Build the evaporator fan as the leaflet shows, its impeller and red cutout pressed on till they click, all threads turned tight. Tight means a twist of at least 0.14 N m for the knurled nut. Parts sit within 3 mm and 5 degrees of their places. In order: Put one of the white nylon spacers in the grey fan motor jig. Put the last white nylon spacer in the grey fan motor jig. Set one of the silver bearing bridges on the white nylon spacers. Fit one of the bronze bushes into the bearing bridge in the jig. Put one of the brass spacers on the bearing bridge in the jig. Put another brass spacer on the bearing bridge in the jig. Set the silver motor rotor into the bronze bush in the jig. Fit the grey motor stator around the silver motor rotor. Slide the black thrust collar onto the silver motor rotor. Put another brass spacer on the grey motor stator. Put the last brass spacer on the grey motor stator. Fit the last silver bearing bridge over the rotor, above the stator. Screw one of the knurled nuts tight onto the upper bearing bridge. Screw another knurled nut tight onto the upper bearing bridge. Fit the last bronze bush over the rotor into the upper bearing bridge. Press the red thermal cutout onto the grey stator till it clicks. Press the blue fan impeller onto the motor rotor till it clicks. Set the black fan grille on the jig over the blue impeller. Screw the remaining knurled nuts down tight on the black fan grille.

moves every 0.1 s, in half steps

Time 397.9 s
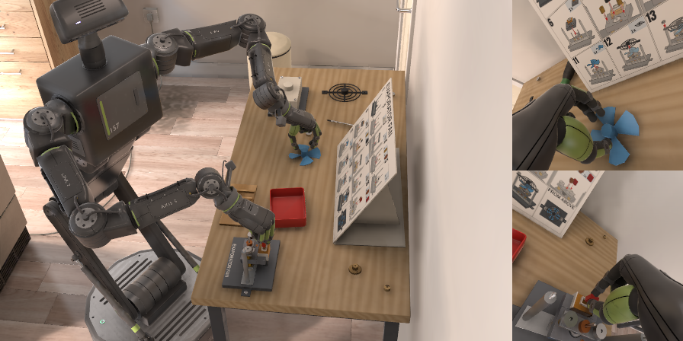C541 R485806540507600496597492476000t515538624i516556626m507545563r490543556l478542551e384770523 L516820650500600500402500480034t515478625i524428626m506429625r490460566l479461559e477757720

R496496499
hold
hold
R497500500501496499500
R497502500504492498500
R496502499504492498500
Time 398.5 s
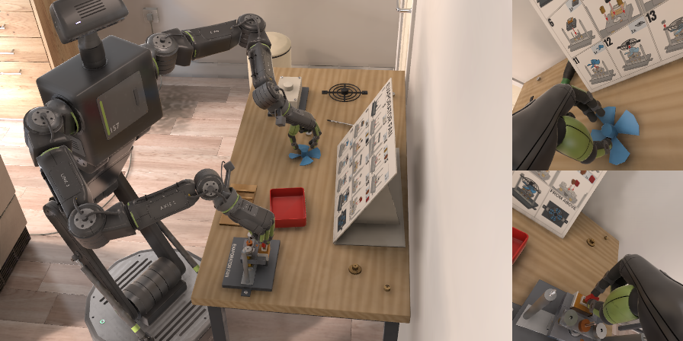C541 R485807540508600497597492478000t515538624i516556626m507545563r490543556l478542551e383771523 L516820650500600500402500480034t515478625i524428626m506429625r490460566l479461559e477756720

R496500499504494498500
hold
hold
hold
R499502499
